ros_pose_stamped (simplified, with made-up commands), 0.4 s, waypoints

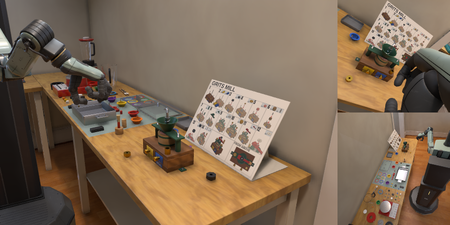R 700 337 1048, 1 5 -100, 15 99 5, 16, tips 23 32 128, 23 81 130, 8 52 90, -13 48 80. Base. Camera 1603 159 1327, -84 43 -33, 45 89 0
pose: {position: {x: 0.6996, y: 0.3365, z: 1.0480}, orientation: {x: 0.073, y: 0.997, z: 0.026, w: 0.004}}
gripper: {position: 0.0157}
thumb: {thumb_x: 0.0227, thumb_y: 0.0320, thumb_z: 0.1284}
index: {index_x: 0.0233, index_y: 0.0812, index_z: 0.1302}
middle: {middle_x: 0.0079, middle_y: 0.0524, middle_z: 0.0896}
ring: {ring_x: -0.0134, ring_y: 0.0484, ring_z: 0.0797}
base: {forward: 0.0000, left: 0.0000, turn_left: 0.000}

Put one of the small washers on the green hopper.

pose: {position: {x: 0.7005, y: 0.3373, z: 1.0477}, orientation: {x: 0.073, y: 0.997, z: 0.025, w: 0.003}}
gripper: {position: 0.0160}
thumb: {thumb_x: 0.0218, thumb_y: 0.0312, thumb_z: 0.1290}
index: {index_x: 0.0224, index_y: 0.0813, index_z: 0.1304}
middle: {middle_x: 0.0076, middle_y: 0.0525, middle_z: 0.0904}
ring: {ring_x: -0.0134, ring_y: 0.0484, ring_z: 0.0791}
base: {forward: 0.0013, left: 0.0000, turn_left: 0.021}
